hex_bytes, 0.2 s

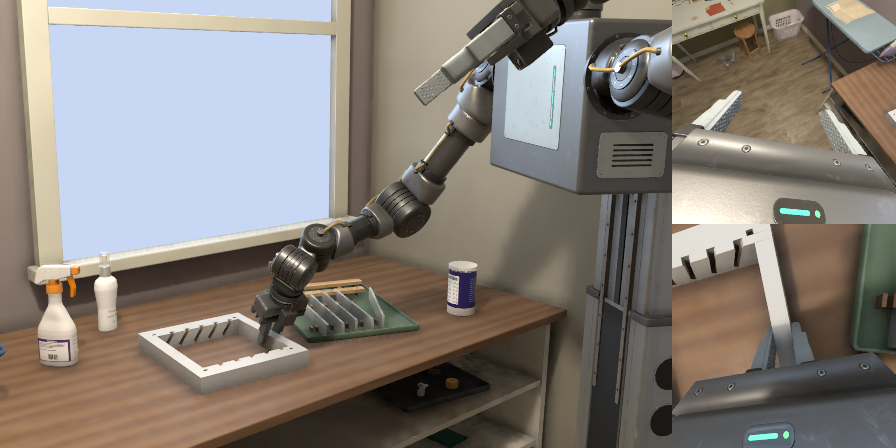R -142 604 1631, -30 87 40, 80 0 60, 22. L 108 21 807, -76 61 -23, -11 23 97, 110. Base. Camera 630, 0 21 98, 100 -1 0

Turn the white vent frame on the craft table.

7CD8C77E672F81098BFFF800800800800800800000800800800
